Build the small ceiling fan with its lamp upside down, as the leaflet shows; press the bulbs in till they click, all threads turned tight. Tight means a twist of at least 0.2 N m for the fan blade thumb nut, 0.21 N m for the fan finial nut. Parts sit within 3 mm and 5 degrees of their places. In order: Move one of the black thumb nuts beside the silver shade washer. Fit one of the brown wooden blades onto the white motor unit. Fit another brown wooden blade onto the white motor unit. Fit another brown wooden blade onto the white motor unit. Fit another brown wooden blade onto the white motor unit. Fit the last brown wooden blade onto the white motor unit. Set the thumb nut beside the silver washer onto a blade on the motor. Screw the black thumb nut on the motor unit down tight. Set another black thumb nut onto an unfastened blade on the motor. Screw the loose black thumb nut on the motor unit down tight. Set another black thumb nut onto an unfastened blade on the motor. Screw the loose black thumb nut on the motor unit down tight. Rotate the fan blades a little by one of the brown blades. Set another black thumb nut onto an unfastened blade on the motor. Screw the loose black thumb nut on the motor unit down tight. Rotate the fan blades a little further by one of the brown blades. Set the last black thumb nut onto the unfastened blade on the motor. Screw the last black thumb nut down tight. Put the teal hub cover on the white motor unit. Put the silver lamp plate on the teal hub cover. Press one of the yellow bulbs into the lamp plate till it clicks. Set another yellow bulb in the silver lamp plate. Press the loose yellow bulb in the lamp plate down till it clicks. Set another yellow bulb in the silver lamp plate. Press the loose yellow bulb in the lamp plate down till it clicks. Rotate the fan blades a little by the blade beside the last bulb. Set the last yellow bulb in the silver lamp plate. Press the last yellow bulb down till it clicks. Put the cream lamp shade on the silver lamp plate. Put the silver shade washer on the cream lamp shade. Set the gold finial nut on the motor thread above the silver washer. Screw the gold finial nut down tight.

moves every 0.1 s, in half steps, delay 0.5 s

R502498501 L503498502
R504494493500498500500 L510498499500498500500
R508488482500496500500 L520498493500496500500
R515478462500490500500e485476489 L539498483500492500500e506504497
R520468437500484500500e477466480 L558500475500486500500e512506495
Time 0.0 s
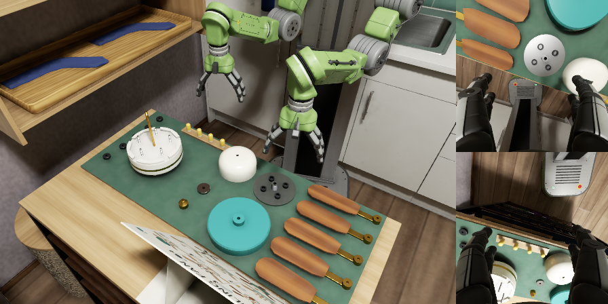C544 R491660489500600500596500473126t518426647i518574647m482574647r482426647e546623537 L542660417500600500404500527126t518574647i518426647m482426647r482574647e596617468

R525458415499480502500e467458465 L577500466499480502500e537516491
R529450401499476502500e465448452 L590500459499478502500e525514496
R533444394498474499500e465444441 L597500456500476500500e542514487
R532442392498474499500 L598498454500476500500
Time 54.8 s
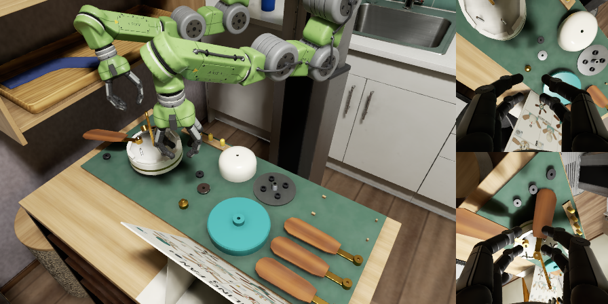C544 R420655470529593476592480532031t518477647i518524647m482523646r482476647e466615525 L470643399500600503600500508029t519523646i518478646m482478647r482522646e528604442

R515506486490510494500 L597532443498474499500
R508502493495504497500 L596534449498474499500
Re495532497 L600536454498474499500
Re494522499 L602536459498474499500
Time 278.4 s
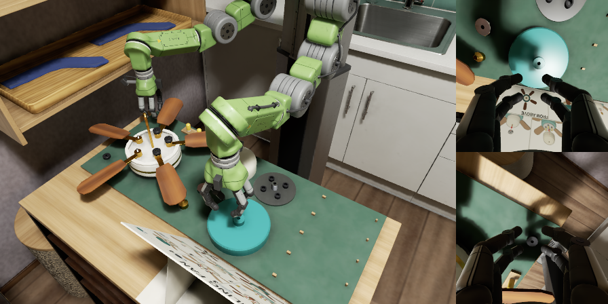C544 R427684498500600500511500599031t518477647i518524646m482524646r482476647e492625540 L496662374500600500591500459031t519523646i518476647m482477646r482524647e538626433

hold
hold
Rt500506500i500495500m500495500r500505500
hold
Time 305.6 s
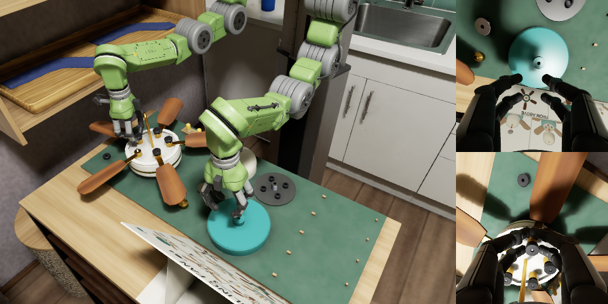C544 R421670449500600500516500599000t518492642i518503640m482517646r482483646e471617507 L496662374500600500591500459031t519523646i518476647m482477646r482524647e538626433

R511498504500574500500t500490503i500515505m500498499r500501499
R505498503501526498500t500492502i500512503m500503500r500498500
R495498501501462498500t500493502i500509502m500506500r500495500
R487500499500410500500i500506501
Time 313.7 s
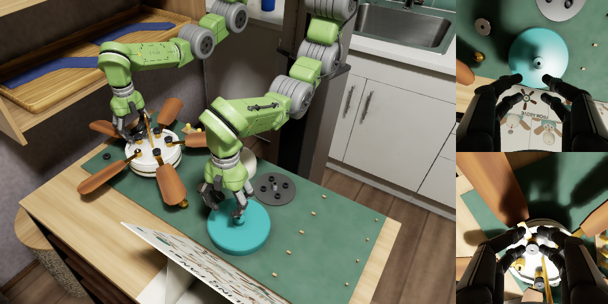C544 R423669452499600500587501550017t518483646i518516647m482519648r482481647e473624510 L496662374500600500591500459031t519523646i518476647m482477646r482524647e538626433

Rm500501500r500499500
hold
R501496503
R501488503
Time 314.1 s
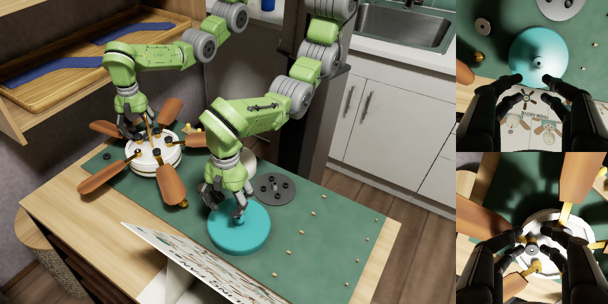C544 R426670452499600500600501498027t518478647i518521647m482521647r482479647e474627510 L496662374500600500591500459031t519523646i518476647m482477646r482524647e538626433

R502478504r500501500
R502462504
R501444503
R499426502500502500500
R499420502500504500500
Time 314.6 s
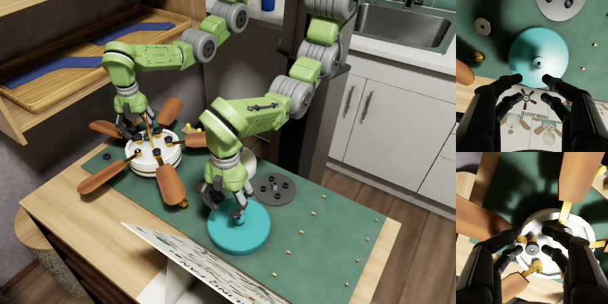C544 R426670452500600500600500496032t518476647i518524647m482524646r482475647e474626510 L496662374500600500591500459031t519523646i518476647m482477646r482524647e538626433

R494432503500516500500
R489452503500530500500
R483482502500550500500
R478508499500566500500
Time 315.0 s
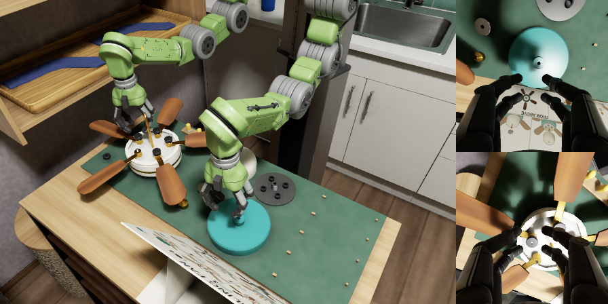C544 R426662452500600500600500496032t518476647i518524647m482524646r482476647e473622509 L496662374500600500591500459031t519523646i518476647m482477646r482524647e538626433

R481532494500576500500
R486544488498578499500
R497554482498566499500
R505558480500550500500
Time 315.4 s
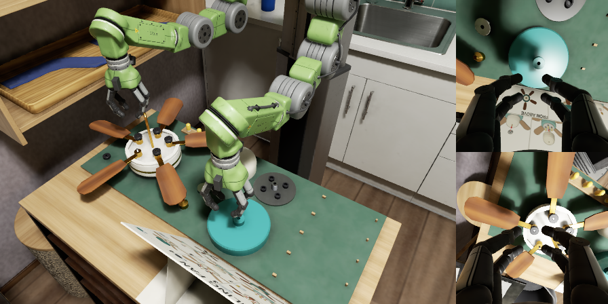C544 R425649452499600500599500487032t518476647i518524647m482524646r482476647e472612508 L496662374500600500591500459031t519523646i518476647m482477646r482524647e538626433

R511558481499530502500
R511552485499514502500
R508540493
R504524500
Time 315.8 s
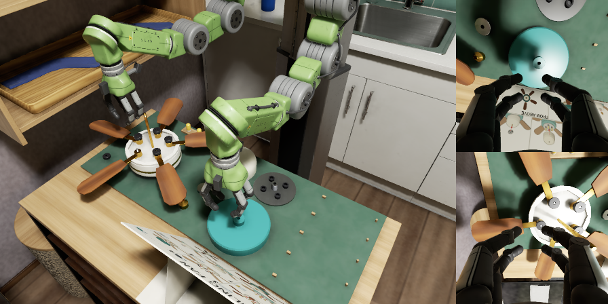C544 R420654450500600500577500436032t518476647i518524647m482524646r482476647e468618505 L496662374500600500591500459031t519523646i518476647m482477646r482524647e538626433

R502510504
R501502503
hold
hold
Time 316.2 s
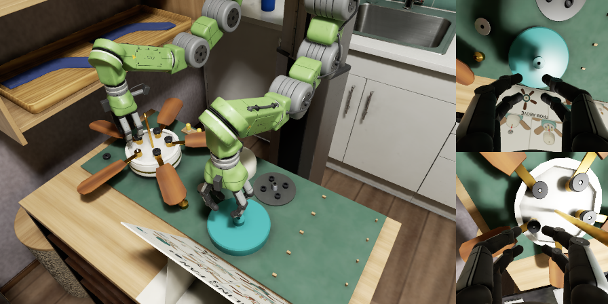C544 R421666446500600500558500419032t518476647i518524647m482524646r482476647e468627502 L496662374500600500591500459031t519523646i518476647m482477646r482524647e538626433

R502498504t500503500i500497500m500498500r500503500
Rt500509500i500491500m500492500r500508500
R502498504t500506500i500495500m500494500r500505500
Rt500510496i500484494m500485495r500516495
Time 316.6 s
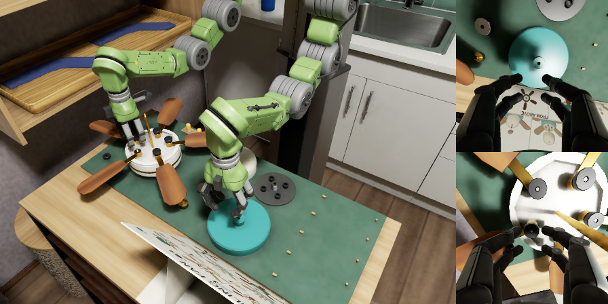C544 R422670445500600500558500418032t518476647i518524647m482524646r482476647e469629503 L496662374500600500591500459031t519523646i518476647m482477646r482524647e538626433

R502498504t500523488i500467482m500469483r500532483
R502498504500504500500t500535478i500452465m500456468r500545467
R501496505500516500500t500537476i500451461m500464471r500536470
R500496507498528499500t500538476i500449461m500464472r500536471
